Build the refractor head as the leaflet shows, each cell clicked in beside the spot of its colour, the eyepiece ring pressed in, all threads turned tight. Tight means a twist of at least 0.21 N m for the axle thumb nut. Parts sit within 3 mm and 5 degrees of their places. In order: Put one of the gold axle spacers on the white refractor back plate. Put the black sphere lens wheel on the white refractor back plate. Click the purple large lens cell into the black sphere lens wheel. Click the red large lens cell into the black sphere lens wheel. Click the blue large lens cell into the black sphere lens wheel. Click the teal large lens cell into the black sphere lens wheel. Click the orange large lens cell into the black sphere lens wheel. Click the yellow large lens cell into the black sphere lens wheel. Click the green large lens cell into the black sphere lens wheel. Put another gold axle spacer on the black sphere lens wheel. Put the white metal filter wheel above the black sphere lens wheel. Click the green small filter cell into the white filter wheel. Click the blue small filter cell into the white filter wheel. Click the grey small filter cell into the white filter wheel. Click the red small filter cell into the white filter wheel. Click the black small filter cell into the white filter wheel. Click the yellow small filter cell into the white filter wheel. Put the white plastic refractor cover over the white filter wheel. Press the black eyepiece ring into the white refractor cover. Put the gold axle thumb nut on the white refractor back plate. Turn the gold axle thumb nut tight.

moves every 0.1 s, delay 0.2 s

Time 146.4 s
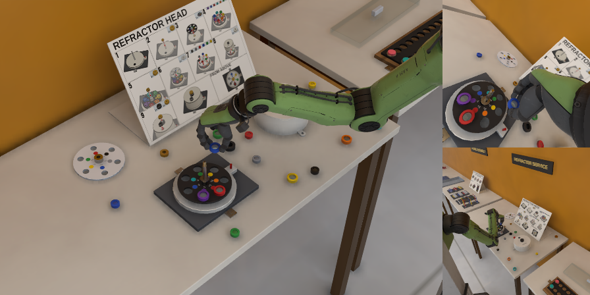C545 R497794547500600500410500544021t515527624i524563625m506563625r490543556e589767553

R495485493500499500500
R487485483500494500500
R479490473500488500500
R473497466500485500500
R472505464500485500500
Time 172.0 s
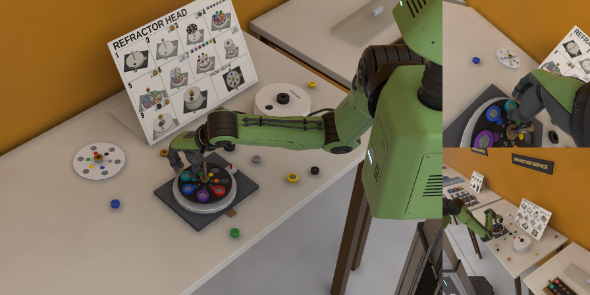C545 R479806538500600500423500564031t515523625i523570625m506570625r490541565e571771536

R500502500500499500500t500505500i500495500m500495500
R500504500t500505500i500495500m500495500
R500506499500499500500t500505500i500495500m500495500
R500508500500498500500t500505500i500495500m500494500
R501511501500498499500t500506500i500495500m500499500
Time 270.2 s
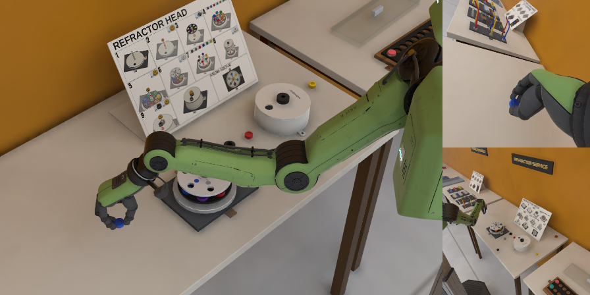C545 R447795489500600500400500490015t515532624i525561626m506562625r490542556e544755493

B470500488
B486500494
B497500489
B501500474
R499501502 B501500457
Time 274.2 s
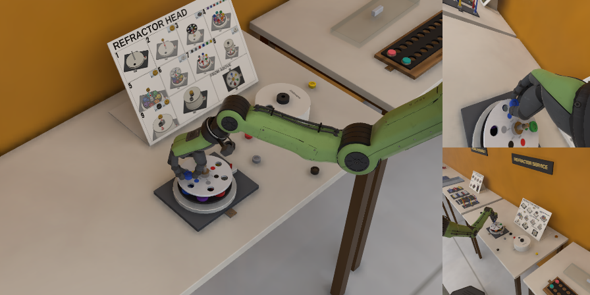C545 R481797527500600500401500515015t515531624i524561626m506562625r490543556e576756508

R502507497
R499506499
R499506500
R500505500
R500504500
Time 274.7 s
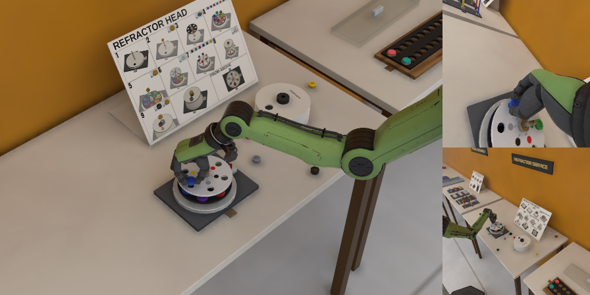C545 R483800524499600499401499514015t515531624i524561626m506562625r490543556e578758506

R500503500
hold
R499501501500501500500
R498501502t501516495i498490497
R497500504500501500500
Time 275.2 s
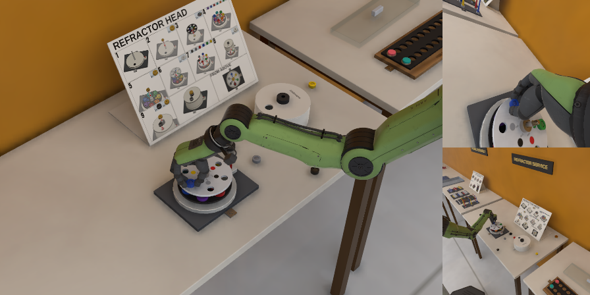C545 R483802524499600499401499514015t515531624i524561626m506562625r490543556e578758506

R496500506500501500500
R494500508500502500500
R494500510500503500500
R495500512500503500500
R496500513500503500500
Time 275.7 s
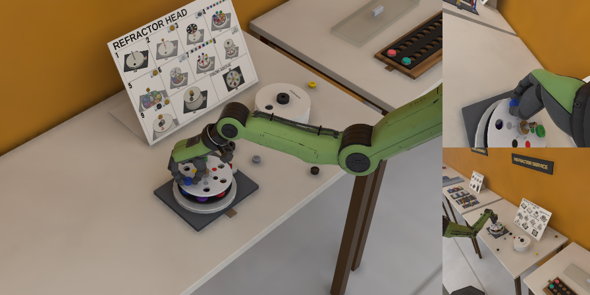C545 R481802527499600499401499516015t515531624i523561626m506562625r490543556e576756508

R497500514500504500500
R499500515500504500500
R501500514500503500500
R502500512500503500500
R503500510500503500500
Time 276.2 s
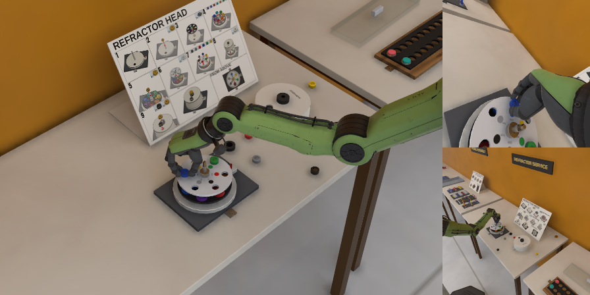C545 R479802534499600499403499523015t515531624i523561626m506562625r490543556e574753512

R503500508
R502500506500501500500
R501500504500501500500
R501500502
hold
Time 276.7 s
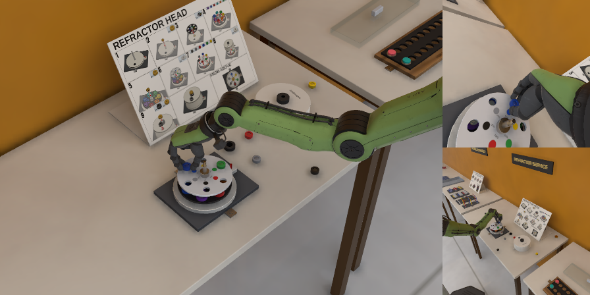C545 R480802539499600499404500527015t515531624i523561626m506562625r490543556e574753514

hold
hold
Rt500508498i499495499m500496499
R500499500501499499500t500499500i500499500m500499500
Rt500499500i500501500m500501500
R500498499t500498500i500503500m500503500
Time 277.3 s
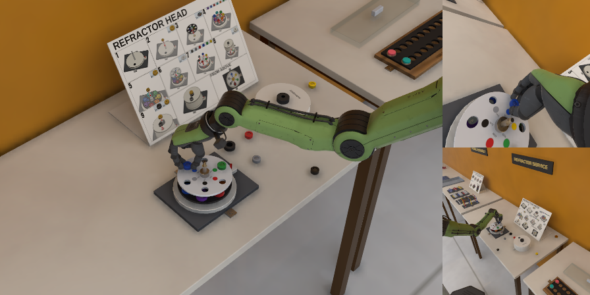C545 R480802539499600499404499528015t515531624i523561626m506562625r490543556e575753515

R500496499500500500500t500497500i500504500m500504500
R500495500
R499494501t500499500i500503500r500499503
R498494503i500502499r500499505
Rr500499505
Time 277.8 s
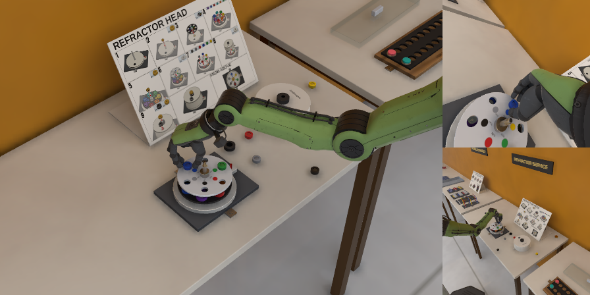C545 R480801539500600500404500526024t515527624i523565626m506566625r490543556e574753515

R499499501r500499505
Rr500499504
Rr500498504
Rt500504500i500496500m501496500r500499503
Rt500505500m501495500
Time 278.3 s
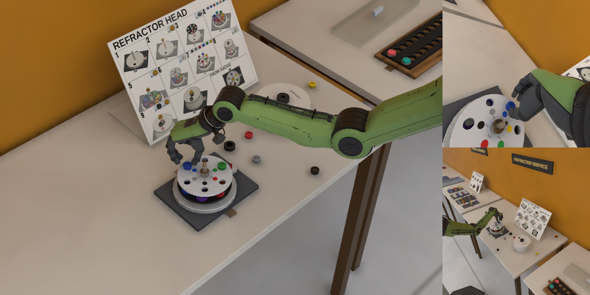C545 R479799540500600500404500527025t515527624i523567625m506566625r490541563e574752515

Rt500505500i500495500m500495500
Rt500504500i500495500m500495500
Rt500504500i500495500m500495500
Rt500504500i500495500m500495500
Rt500504500i500495500m500495500
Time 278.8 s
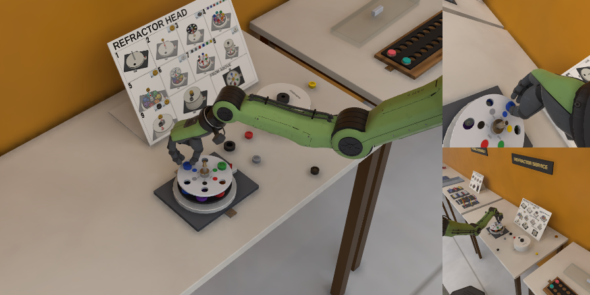C545 R480799540500600500404500527013t515533624i523562625m506560625r490540566e574752515

Rt500504500i500495500m500495500
Rt500505500i500495500m500495500
Rt500505500i500495500
R500501500i500497500m500499500
R500502500t501505498i499497499m500497498r500500499
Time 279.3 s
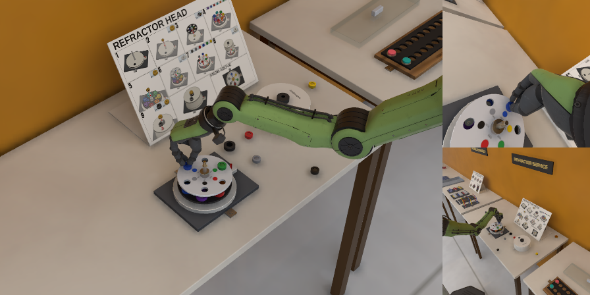C545 R480799540500600500404500527000t515539624i524554626m506552626r490540566e574752515

R500504500t501511496i499494498m499494497r500500497
R500506500t502517493i498491496m499491495
R500508500t501509497i499496498m499495498r500500497
R501512500t501513495i498494497m500494497r500500497
R501515500t502515494i498493497m499493496r500500497
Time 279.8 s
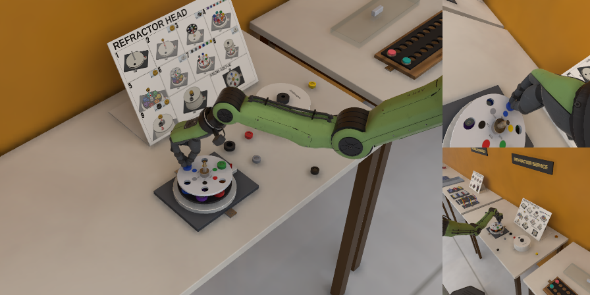C545 R480800540500600500404500527000t515543624i524550625m506550625r490540564e574752515

Rr500500497
R500514501r500500497
hold
Rr500501498
R501513501m500494497
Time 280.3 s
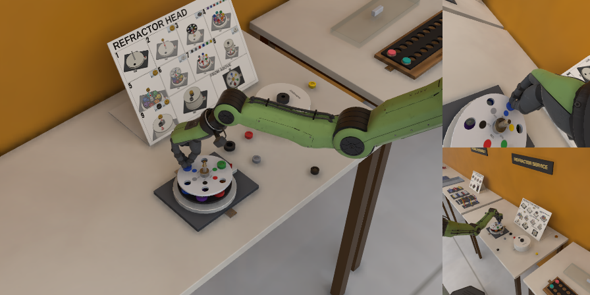C545 R480801540499600500404499527000t515544623i524550625m505549624r490540559e573751515

R505506503499501499500t501507497i499499499m500500499r500500501
R511499507499503499500t500491501i500510501m501512501r500499505
R525496513500505499500t500480501i500514500m501519501r500500507
R538494518500508500500t500480501i500516500r500499506
R546495522500510500500i500515499m500510500r500500504
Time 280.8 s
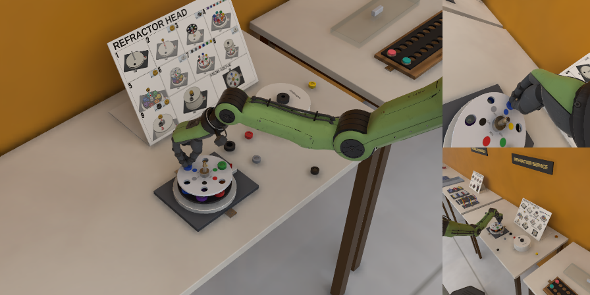C545 R481800541500600500404500529000t515544623i524553625m506553624r490541559e576754515

R548497523500511500500i499508500
R548500523500513499500i499502501
R548502524500514499500
R548505524500514500500i500498500
R545509522500513500500
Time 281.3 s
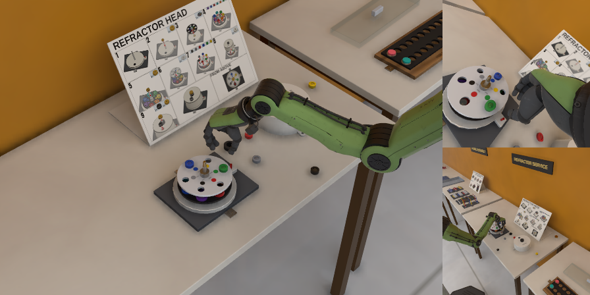C545 R505799552500600500411500547032t515524624i524571625m506570625r490540566e595767519

R532516515500509499500
R517520509500504499500
R506517504
R502510501
R501504500500500500500
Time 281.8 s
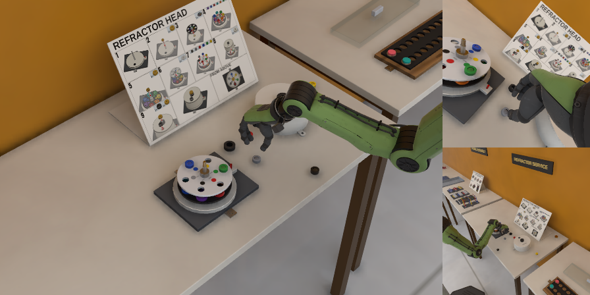C545 R524805561500600500422500563031t515524624i523569625m506570625r490540566e612773524

R500502500
hold
hold
hold
hold
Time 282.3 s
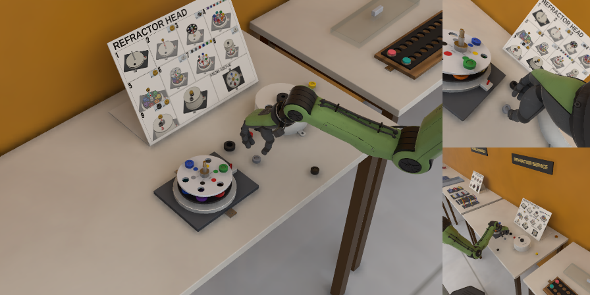C545 R525808562500600500422500563031t515524624i523569625m506570625r490540566e613773524

R501509500
R501518500500499500500
R500521499500498500500
R500518499
R501513500
R501508500
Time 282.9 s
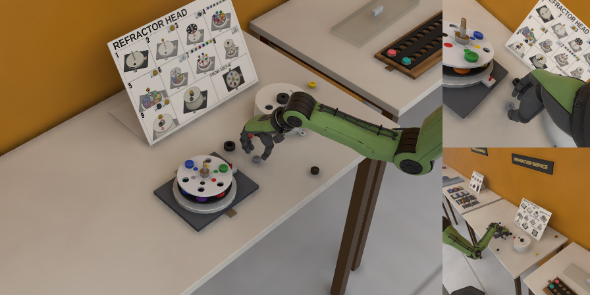C545 R525814561500600500421500561031t515524624i523569625m506570625r490540566e614774523

R500504500
hold
hold
Rt500503500i500496500m500496500
Rm500495500
R500500500t500503500i500495500
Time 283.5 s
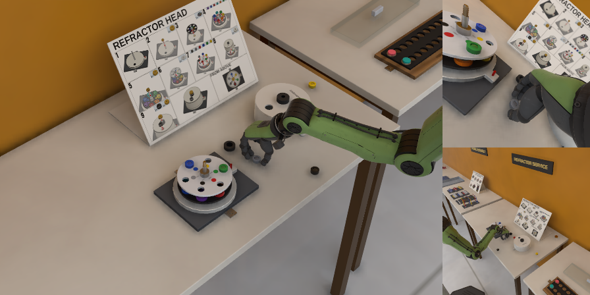C545 R525818561500600500421500561031t515524624i523569625m506570625r490540566e614774523

Rt499503500i500495500m500495500
Ri500495500m500495500
Rt500503500i500495500m500495500
Rt500500501i500495500m500495500
Rt500499500i500497500m500501500
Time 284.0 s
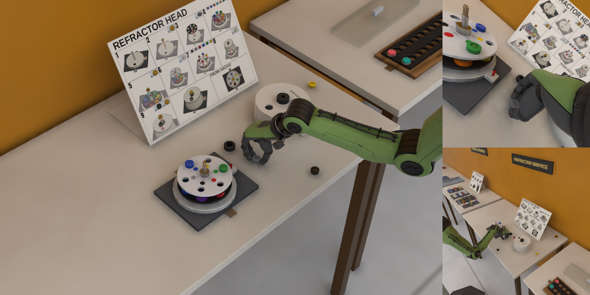C545 R525818561500600500421500561019t515528624i524562625m506563625r490540566e614774523

Rt501507499i500498499m500498499
Rt501514496i499496498m500495497r500500497
R500499500t502519494i499494497m500492496
R500490500t501516495i498492497r500500497
R500479500t501516495i498491497m499491496r500500497
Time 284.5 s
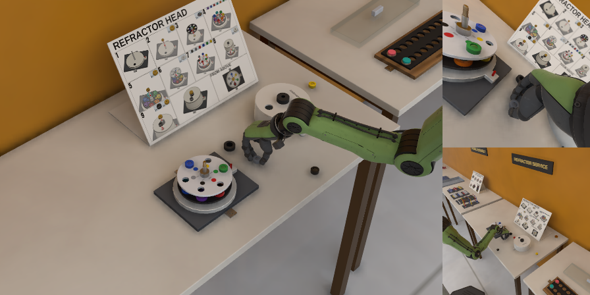C545 R525818561500600500421500561017t515528624i524560626m506561625r490540566e614774523

R500468500500502500500
R499460499500503500500m499491497r500500497
R496455497
R492453493500499500500r500501497
R482461485500494500500
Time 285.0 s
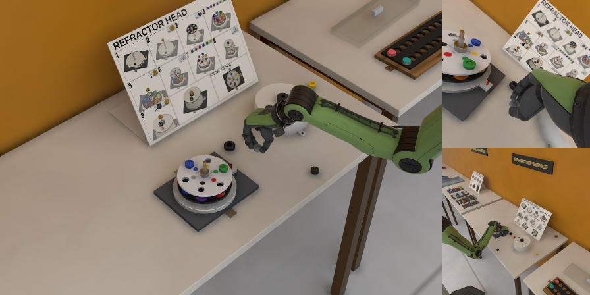C545 R525805561500600500422500563015t515530624i523560625m506560625r490541560e613773525

R471472478500489499500
R464485473500486499500i499491497r500501498
R461494470500484500500
R460499469500484500500
R460500469500485500500
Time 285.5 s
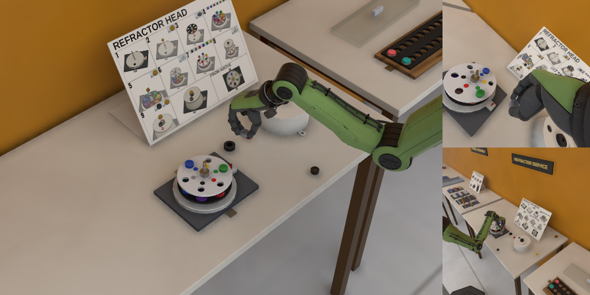C545 R513787553500600500414500552015t515530624i524560625m506560625r490542557e599769521

R460500469500486500500
R460501469500487501500
R461507469500488501500
R464513471500490501500
R476518480500493501500
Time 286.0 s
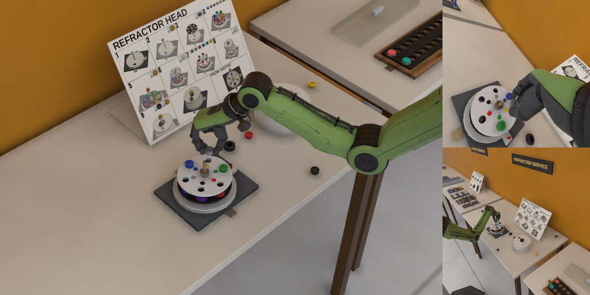C545 R491787536500600500403500526015t515530624i524559625m506560625r490542556e582761512

R488521490
R496517496
R499510499
R500505500500500500500
hold
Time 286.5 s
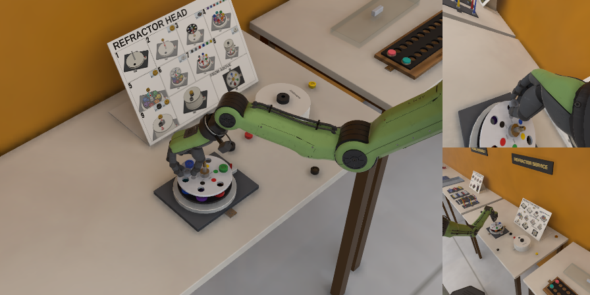C545 R480796527500600500401500515015t515530624i524559625m506560625r490542556e575755508

hold
hold
hold
Rt500516495r499501500
R500501501
R499503504500501500500
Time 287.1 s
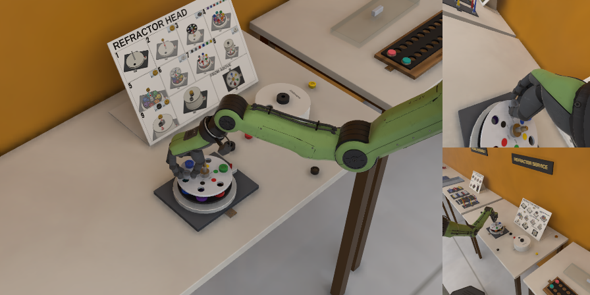C545 R480797527500600500401500515015t515530624i524559625m506560625r490542556e575755508

R497504506500502501500
R497505504
R499506501
R500506500
R500506500
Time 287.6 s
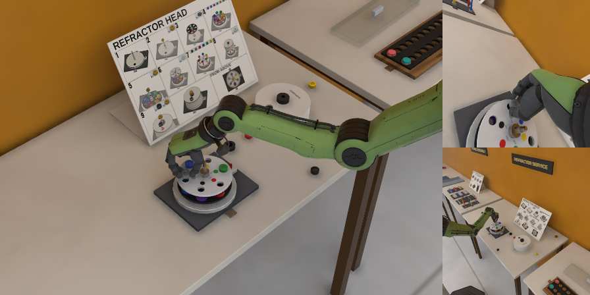C545 R479799529499600500401499517015t515530624i524559625m506560625r489543556e575754509

R500505500
R500504500
R500503500
hold
R500501502
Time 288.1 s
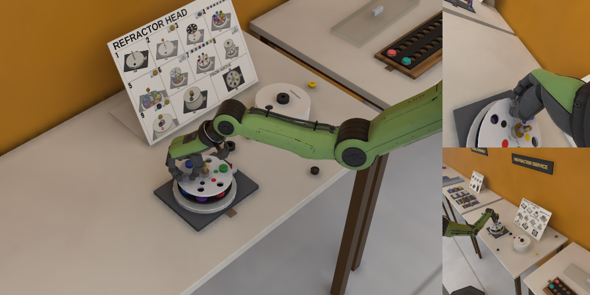C545 R479802529499600500401499517015t514530624i524559625m506560625r489543556e575754509

R499501503500501500500
R499501504
R499501504
hold
R500501501500500500500
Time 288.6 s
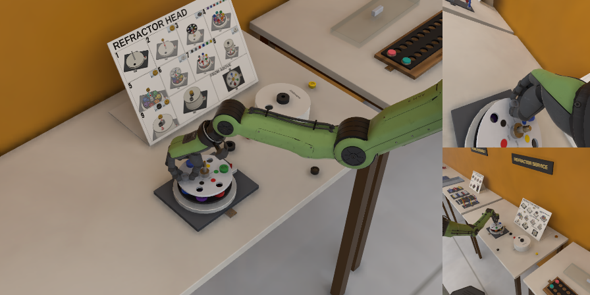C545 R479802530499600500402499518015t514530624i524559625m506560625r489543556e574754510

hold
hold
R500500500t501508498i499495499m500495498
R500499500499501499500t500499500i500499500m500499500
Rt500498500i500501500m500501500
R500499500t500498500i500503500m500503500
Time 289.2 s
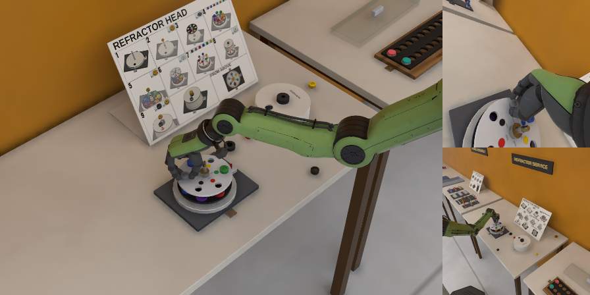C545 R479802531499600500402499518015t515529624i524560626m506560626r489543556e574754510

R500497500t500498500i500504500m500504500
R500495500
R500493501t500499500i500504500m500504500r500499503
R499493502t500501500r501498506
R499496502r501497507
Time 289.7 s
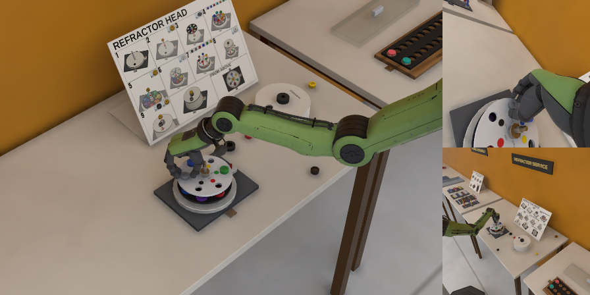C545 R479801531500600500402500519023t514526624i524564626m506564626r489543556e574753511

Rr500498506
Rm501500500r500499504
R500499500i499500500
Rt500503501i499495500m500495500r500500502
Rt500504501i500494500m500494500
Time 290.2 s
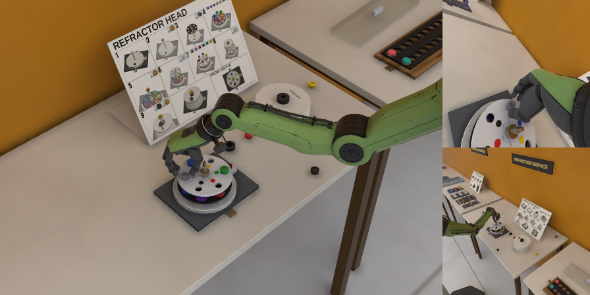C545 R479799531500600500402500519025t515527624i524566626m506567626r490540565e573753511

Rt500505500i500494500m500494500
Rt500506500i500494500m500494500
Rt500506500i500494500m500494500
Rt500505500i500494500m500494500
Rt500506500i500494500m500494500
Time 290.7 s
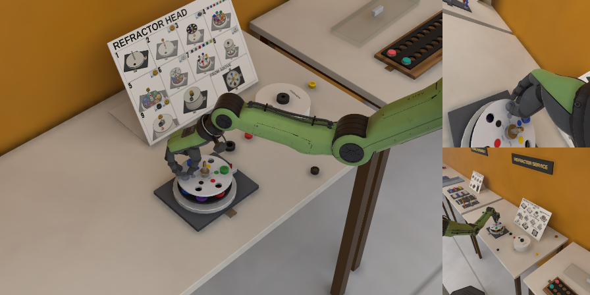C545 R479799531500600500402500519010t515533625i524558626m506559626r490540566e573753511

Rt500506500i500495500m500495500
R500501500t500506499m500496499
R500502500t501506498i499496498m500496498r500500499
R500504500t501509497i499495498m500495498r500501498
R500506500t501509497i499495498m499495498r500500497
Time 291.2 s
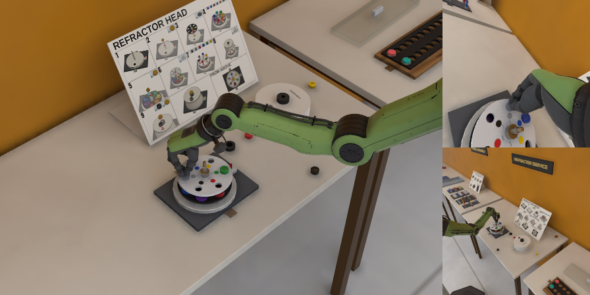C545 R479800531500600500402500519000t515541625i524551626m506551626r490540566e573753511

R500509500t500504499i499498499m499498499r500500497
R500512500500500500500t501509497i498496499m499496498r500500497
R500515500t502515494i498494497m500493496r500500497
R500516500t502516494i498493497r500500497
Rt502514495m500494497r500501497
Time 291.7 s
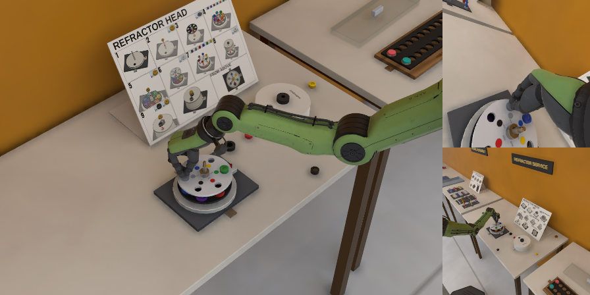C545 R479800531499600500402499519000t514542624i523550625m506550625r490540562e573752511

Rt502517493i498493497m499493496r500501497
Rt502514495i498494498m498494497
R500514500i499495498
R500505501t502506497i500501499m500501498r500500501
R501495503499501499500t501492500i501511501m501513501r500499505
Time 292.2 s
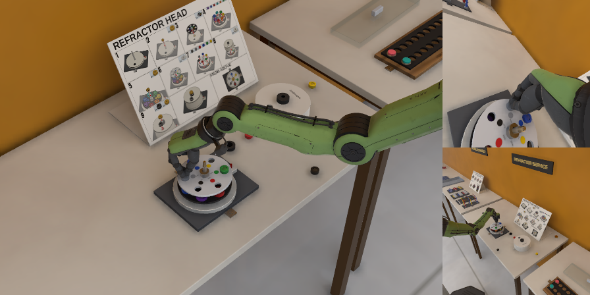C545 R479801531499600500402499519000t514542624i523549625m507549625r490541558e573752511

R507482510500503500500t500481501i501518501m501517501r500500507
R515471519500506501500i501514501m500517501r500499506
R525477529500509500500i499511500r500500504
R529488536500512500500
R531497540500514500500
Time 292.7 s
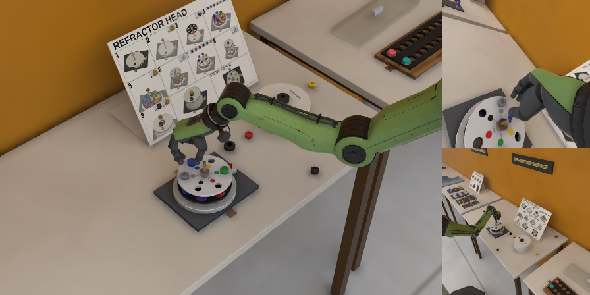C545 R483792537499600500403499526025t515526625i525566626m507568625r490540565e576755512

R530500541500515500500
R531500541500515499500
R532499540500516499500
R532500540500516500500
R531501541500516500500
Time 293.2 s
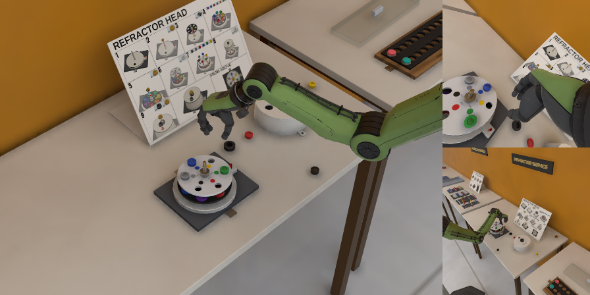C545 R500791559500600500414500551031t515524625i523570626m506570625r490541566e587761523

R531503540500516500500
R530507538500516500500
R526520533500512499500
R520532526500508499500
R512533515
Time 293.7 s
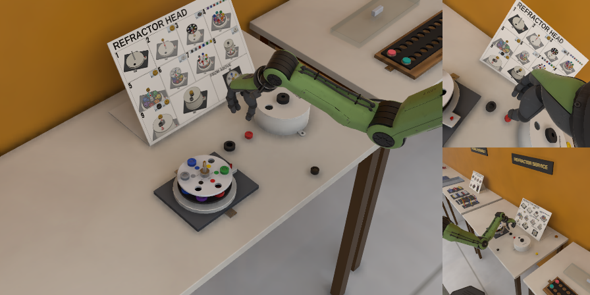C545 R515792578499600500431500573031t515524625i523570626m506570625r490541566e599763535

R505527506
R502518502
R500510500
R500504500501499500500
hold
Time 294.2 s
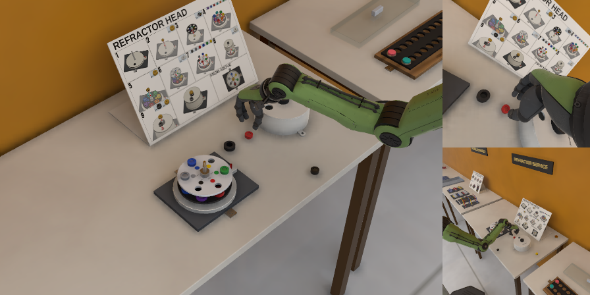C545 R521808585500600500436500577031t515524625i523570626m506570625r490541566e604764536

hold
R500500499500500500500
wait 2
R500500500
hold
R500501500
R500509500
R499517499500499500500
R499520499500498500500
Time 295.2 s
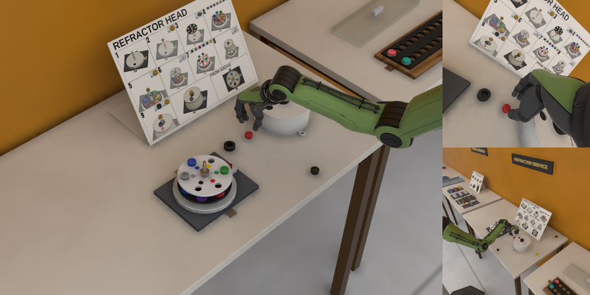C545 R521808585500600500436500577031t515524625i523570626m506570625r490541566e604765536

R499518500
R500513500500499501500
R500508500
hold
hold
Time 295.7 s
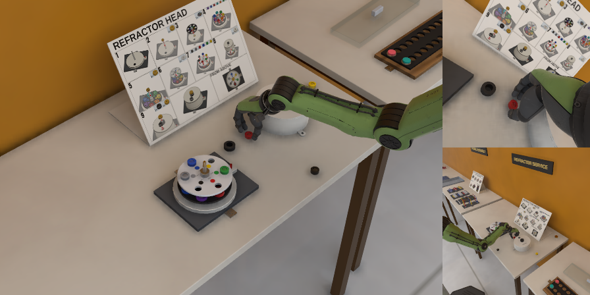C545 R520817585500600500434500575031t515524625i523570626m506570625r490541566e603765535

hold
Rt500507500i500494500m500495500
hold
Rt500507500i500493500m500495500
Rt500506500i500493500m500495500
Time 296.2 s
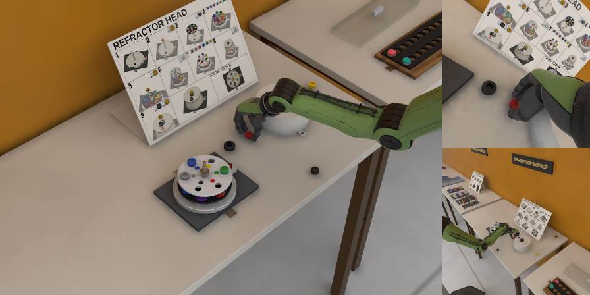C545 R520818585499600500434500575025t515527625i523567626m506568625r490541566e603765535

Rt500501500i500498500m500495500
Rt501502499i500497499m500499500
Rt501510497i499495498m500498498r500500499
Rt502517495i499492497m500495497r500500497
Rt502520494i499490497m499492497
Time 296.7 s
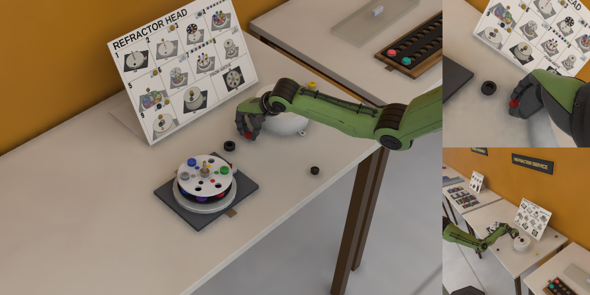C545 R520818585499600500434500575018t515530625i524562626m506563626r490541566e603765535

Rr500500497
R500495499t502518494r500500497
R500486499500501500500
R500475500500502500500m500492496r500500497
R500464500500503499500
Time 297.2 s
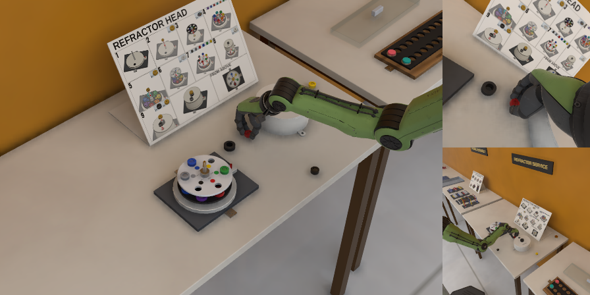C545 R520817585499600500434500575014t515533624i525561626m506563625r490541561e604765535

R499458497r500501497
R497455492500501500500
R494460483500498500500
R490469471500492500500t502516494r500501498
R486481461500487499500
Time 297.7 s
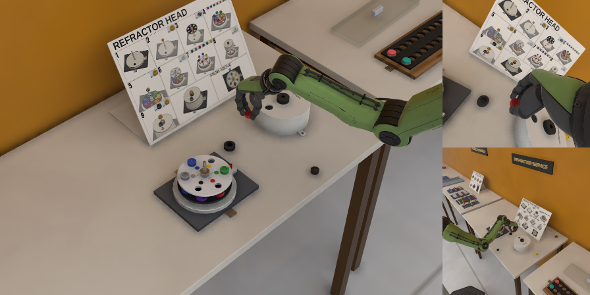C545 R520796583499600500436499577014t515533624i525561626m506563625r490542558e603764537

R484492457500485499500
R484498456500485500500
R484500456500484500500
R485500457500484500500
R485500457499485500500t501516495i497490497r500501500
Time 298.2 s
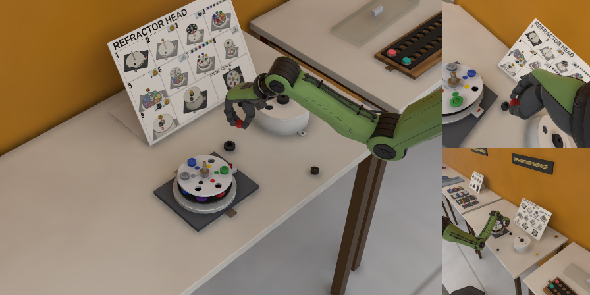C545 R512789562500600500419500559014t515533624i525561626m506563625r490542556e598766528

R484501456499485500500
R484500456500484500500
R484502456500484500500
R485506457500484500500
R487512464500487500500
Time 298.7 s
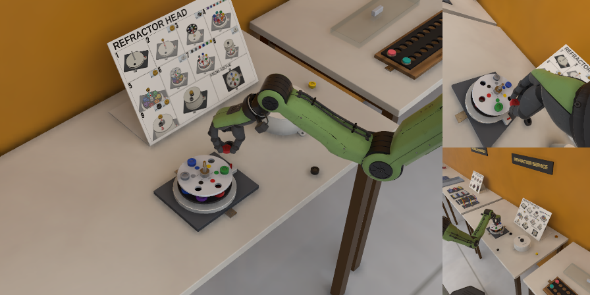C545 R504789538500600500405500532014t515533624i523561626m506563625r490543556e593768513

R492518475499492500500
R496517487
R499511495
R500506499
hold
